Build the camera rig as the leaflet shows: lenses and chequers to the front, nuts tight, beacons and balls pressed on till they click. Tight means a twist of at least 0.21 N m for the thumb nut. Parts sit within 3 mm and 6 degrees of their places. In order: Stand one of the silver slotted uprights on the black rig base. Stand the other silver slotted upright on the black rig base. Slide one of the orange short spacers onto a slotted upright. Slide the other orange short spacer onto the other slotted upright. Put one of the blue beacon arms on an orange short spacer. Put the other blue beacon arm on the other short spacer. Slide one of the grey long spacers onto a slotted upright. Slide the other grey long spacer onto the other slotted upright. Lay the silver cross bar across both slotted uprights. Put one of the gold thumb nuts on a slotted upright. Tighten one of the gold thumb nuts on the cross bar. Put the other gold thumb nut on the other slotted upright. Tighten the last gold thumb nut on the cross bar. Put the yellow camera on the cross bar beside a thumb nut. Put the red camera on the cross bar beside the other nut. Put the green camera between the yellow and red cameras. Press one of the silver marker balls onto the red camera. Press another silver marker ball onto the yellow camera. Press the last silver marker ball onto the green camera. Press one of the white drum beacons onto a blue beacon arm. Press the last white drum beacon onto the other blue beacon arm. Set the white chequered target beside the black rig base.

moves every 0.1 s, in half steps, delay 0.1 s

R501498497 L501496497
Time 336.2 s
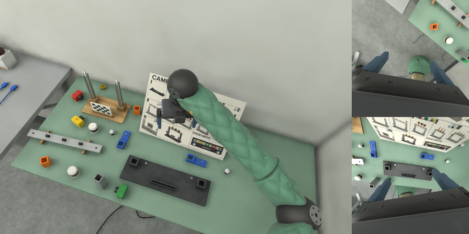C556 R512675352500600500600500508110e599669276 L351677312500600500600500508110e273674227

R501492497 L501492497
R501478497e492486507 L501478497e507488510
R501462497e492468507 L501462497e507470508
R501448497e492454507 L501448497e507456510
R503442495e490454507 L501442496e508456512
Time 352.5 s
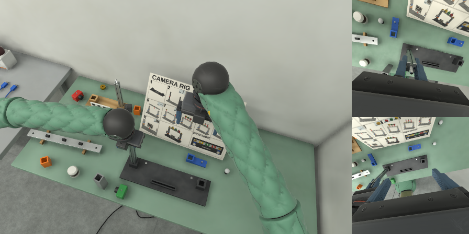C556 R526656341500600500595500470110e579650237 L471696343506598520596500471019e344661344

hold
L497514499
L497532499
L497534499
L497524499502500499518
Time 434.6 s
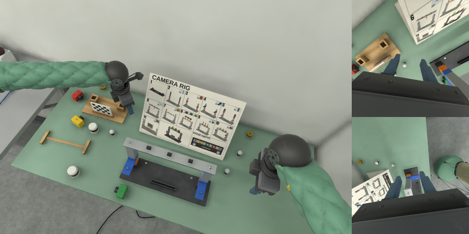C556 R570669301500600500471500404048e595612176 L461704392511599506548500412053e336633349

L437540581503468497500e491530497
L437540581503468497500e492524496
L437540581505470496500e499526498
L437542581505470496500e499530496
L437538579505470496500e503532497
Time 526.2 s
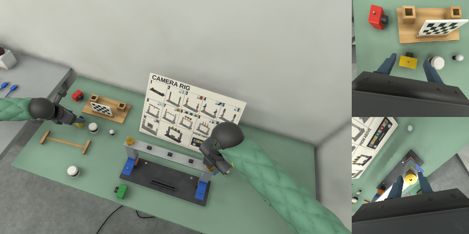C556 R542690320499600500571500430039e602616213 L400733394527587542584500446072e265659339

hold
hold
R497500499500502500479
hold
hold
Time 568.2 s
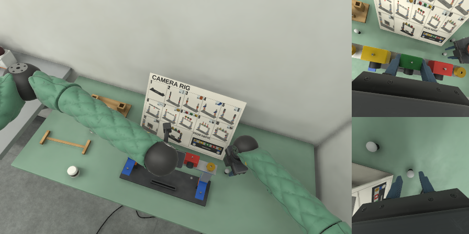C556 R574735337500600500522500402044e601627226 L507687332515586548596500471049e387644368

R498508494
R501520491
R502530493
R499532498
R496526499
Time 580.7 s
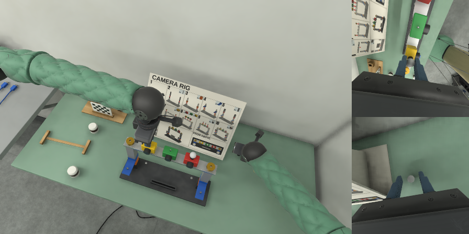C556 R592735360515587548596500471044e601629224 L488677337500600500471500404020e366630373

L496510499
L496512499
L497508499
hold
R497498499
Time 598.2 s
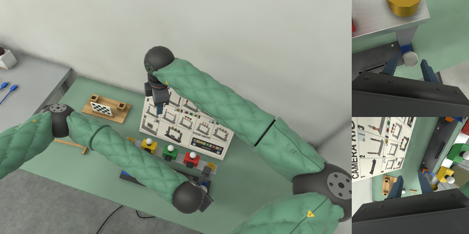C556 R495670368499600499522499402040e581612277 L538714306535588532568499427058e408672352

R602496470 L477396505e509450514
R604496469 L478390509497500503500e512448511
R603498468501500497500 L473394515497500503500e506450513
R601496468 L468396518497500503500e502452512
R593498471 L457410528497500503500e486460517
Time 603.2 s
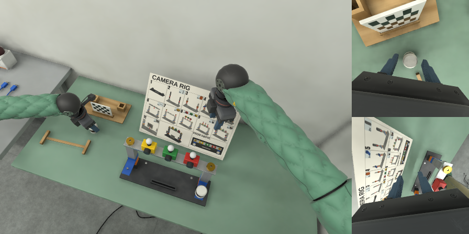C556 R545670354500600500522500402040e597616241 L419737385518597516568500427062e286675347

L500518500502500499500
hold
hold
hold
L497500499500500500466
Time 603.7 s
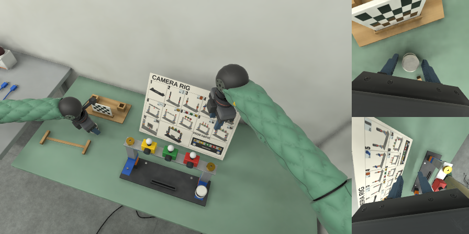C556 R545670355500600500522500402040e597616241 L419742385518597517568500427062e286677346

hold
hold
hold
hold
L497498499
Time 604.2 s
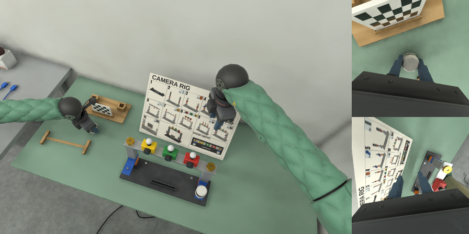C556 R545670354500600500522500402040e597616241 L419742385518597517568500427038e286677346

L497492499
L499482496
L507466487
L517446476e519484519
L530432463e531482526
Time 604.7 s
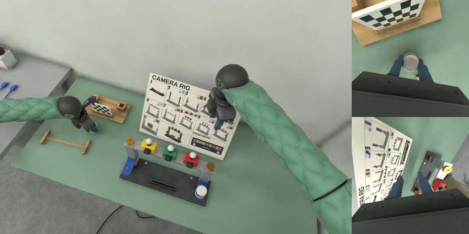C556 R545670355500600500522500402040e597616241 L419738384518597517568500427038e286676347

L541422449e543484530
L548422441e552490532
L553420435e559488536
L552420433
L553420435
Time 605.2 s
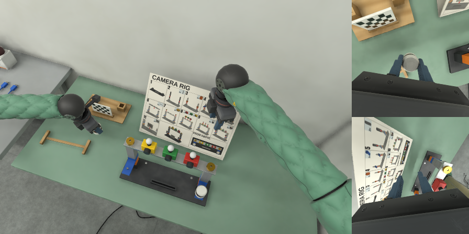C556 R545670354500600500522500402040e597616241 L431719371518597517568500427038e294672353

L552418433
L550420434
L552420433
L552420433e596474537
L553424435e597474535
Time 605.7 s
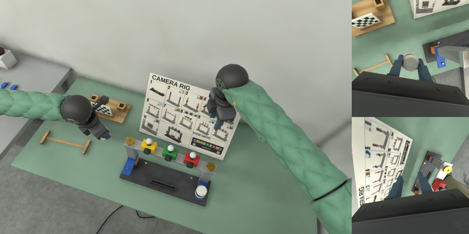C556 R545670355500600500522500402040e597616241 L445698355518597517568500427038e311668361

L554424433e604472532
L554446433e605484526
L551476436
L541520445
L534556454
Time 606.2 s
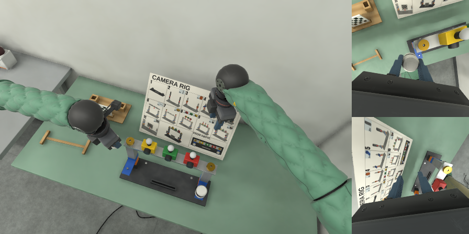C556 R545670355500600500522500402040e597616241 L458684340517597517568500427038e333663368

L523586466
R495496497 L517600474
L511594482
L505576488e512538486
L502552493e512522492
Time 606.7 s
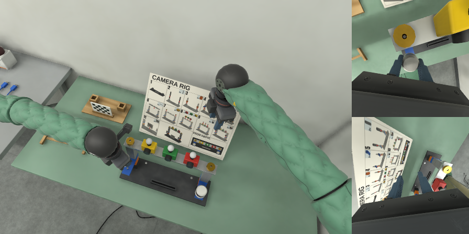C556 R545669354500600500522500402040e597616241 L466704330517597517568500427038e340675364

L499530496
L497514499
hold
L497500499
hold
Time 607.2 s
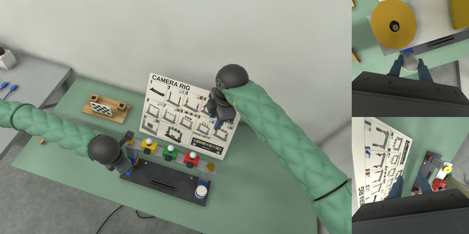C556 R545669354500600500522500402040e597616241 L467712329518597517568500427038e339679363

hold
hold
L498502501
L500506500
L500510500
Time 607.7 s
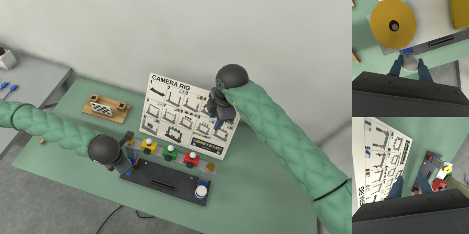C556 R545669354500600500522500402040e597616241 L467713329518597517568500427038e339679363

L499510498
L497510499
L497510499
L497510499
L497512499
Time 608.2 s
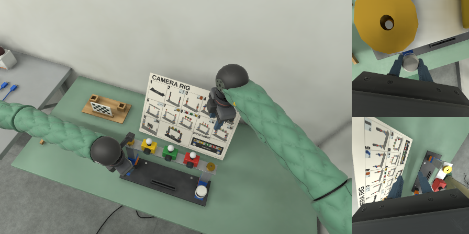C556 R545669354500600500522500402040e597616241 L467715329517597516568500427038e339680362

L497512499
L497510499
L497508499
L497506499
hold
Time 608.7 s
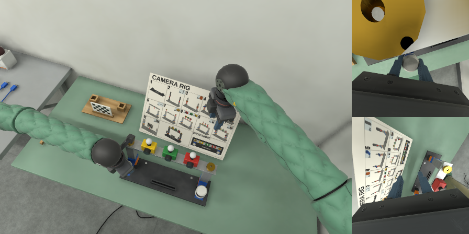C556 R545669354500600500522500402040e597616241 L467718329517597517568500427038e338681361

hold
L497498499500500500500
hold
hold
L497500499
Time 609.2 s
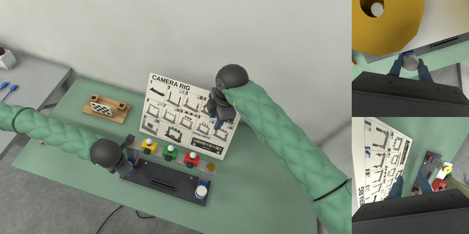C556 R545670354500600500522500402040e597616241 L467718329518597517568501427038e338681361

L497498499
hold
hold
hold
L497498499500500500520
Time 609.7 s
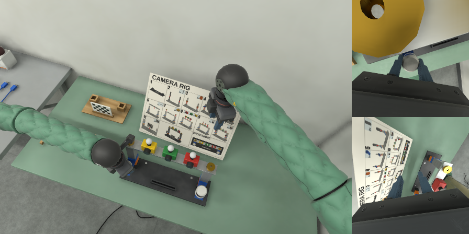C556 R545670354500600500522500402040e597616241 L467718329518597517568501427038e338681361

hold
hold
hold
hold
L495492497
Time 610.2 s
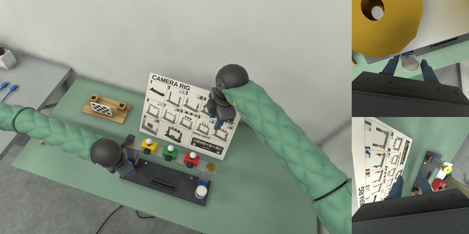C556 R545669354500600500522500402040e597616241 L467718329517597517568501427058e338681361

L492482496
L489460499499498498500
L485438507499496498540
L479420521501492497540
L475414533503490497540
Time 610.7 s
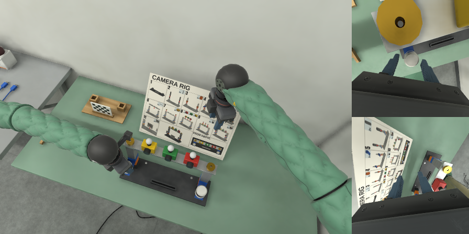C556 R545670354500600500522500402040e597616241 L465710330518597517569500428058e337678363

L472408544503488497540e493448519
L473408553503486497531e491444519
L469416560505484496500
L463432568505484496500
L461462575505484496500
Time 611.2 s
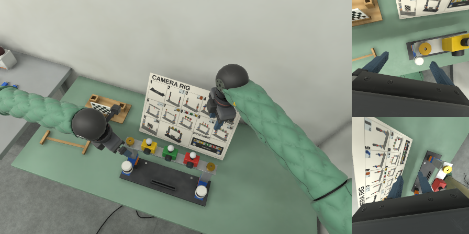C556 R545670354500600500522500402040e597616241 L459688342519596522577500436110e331666366

L456490587505484496500
L454520588505484496500
L454540588505484496500
L454552588506484498500
L457554585506486498500e464512486
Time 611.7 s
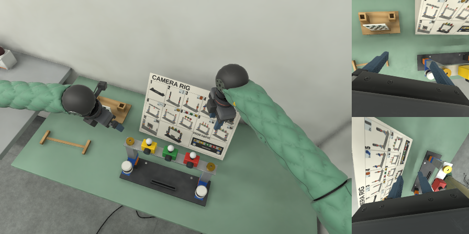C556 R545669354500600500522500402040e597616241 L448687363518594528585500448110e315664364

L456558585505486496500e465512484
L454560586505484496500e470516484
L454558586507484496500
L456558585508484498500
L457554583506486498500
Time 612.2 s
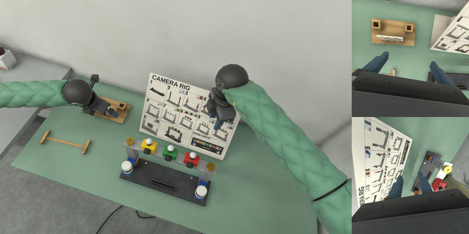C556 R545670354500600500522500402040e597616241 L439701384516593534591500458110e302668358

L457556583506486498500
L460556573506486498500
L470550558506488498500e503514495
L480542536e506510498
L488530521504496499500
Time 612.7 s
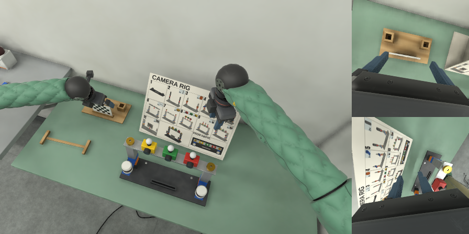C556 R545669354500600500522500402040e597616241 L428715404513591540595500470110e297672354

L494518506502498499500
L496506501
hold
hold
L499500498
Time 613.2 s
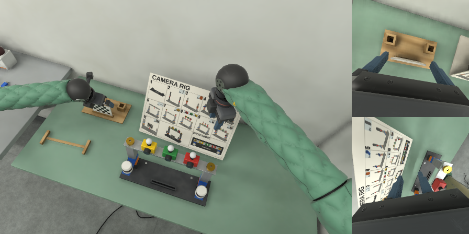C556 R545669354500600500522500402040e597616241 L426721409512590542596500473110e296674353

L497510499
L495522497502500499500
L495534497
L497538499
L497532499
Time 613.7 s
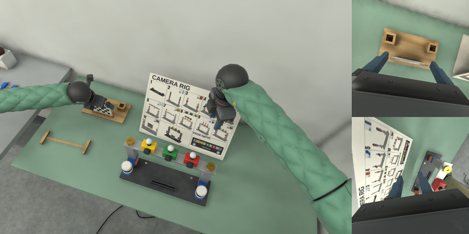C556 R545669354500600500522500402040e597616241 L426725408512590543596500473110e296676352

L497522499
hold
hold
hold
L497500499500500500478
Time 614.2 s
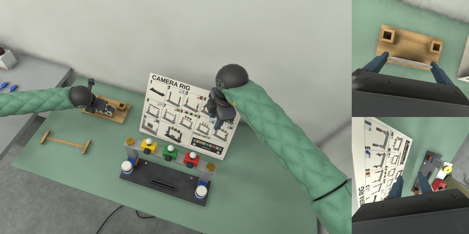C556 R545670354500600500522500402040e597616241 L426730408512590543596500473110e296678351

hold
hold
hold
hold
hold
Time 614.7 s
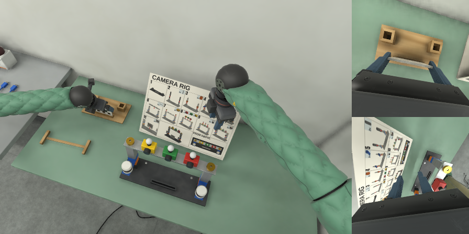C556 R545669354500600500522500402040e597616241 L426730408512590543596500473099e297678351

L497492499
L497482499
L498464494e510484512
L500448485e509478514
L503434470e509476514
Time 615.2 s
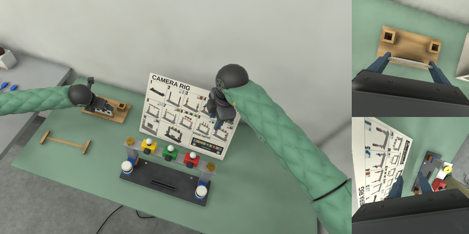C556 R545670354500600500522500402040e597616241 L426727408512590543596500473099e296676352

L507426450e511480513
L509426430e515482514
L514428418500502500500e519486515
L519432412e529488518
L522432411e538488522
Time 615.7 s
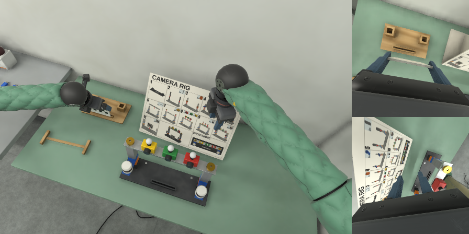C556 R545669354500600500522500402040e597616241 L429709394512589543596500472099e296671354

L525432414e548488525
L532428415e560486529
L535430418e569484533
L537426417
L541426422e585476536
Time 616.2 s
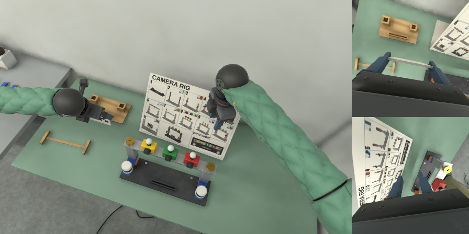C556 R545670354500600500522500402040e597616241 L436691372513589543596500472099e305667359

L545426423e588434546
L547428424e585390551
L552428427e591360549
L557436429e601358540
L564442430497502499500e609366526
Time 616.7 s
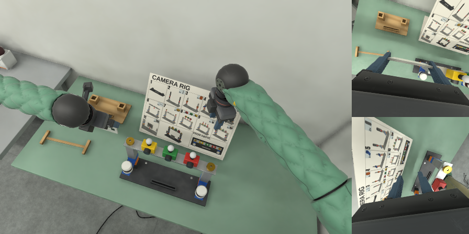C556 R545669355500600500522500402040e597616241 L449673353512589543596500472099e323646370

L572448429e621390518
L579452431e628396508
L581472437e628420502
L587478443e634446493
L588496447e632484492
